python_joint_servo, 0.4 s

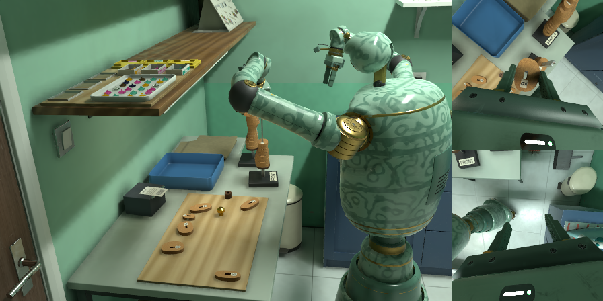R joints 118 70 -86 84 -121 130 -72, 481 -434 322, 11 23 -97, 70 -71 -8, 70. L joints 128 35 -99 104 -105 84 11, 524 96 330, 39 -24 -89, -55 -84 -2, 47. Torso joints 318. Base. Camera -478 1397 843, 61 -70 -38, -77 -64 -5
right.servo_j([2.058, 1.216, -1.496, 1.466, -2.110, 2.267, -1.250])
right.gripper.move(0.070)
left.servo_j([2.226, 0.620, -1.724, 1.810, -1.836, 1.470, 0.199])
left.gripper.move(0.047)
torso.move(0.318)
base.move(0.000, 0.000, 0.000)

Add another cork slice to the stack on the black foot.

right.servo_j([2.058, 1.217, -1.495, 1.466, -2.109, 2.268, -1.250])
left.servo_j([2.130, 0.486, -1.638, 1.691, -1.728, 1.369, -0.070])
left.gripper.move(0.042)
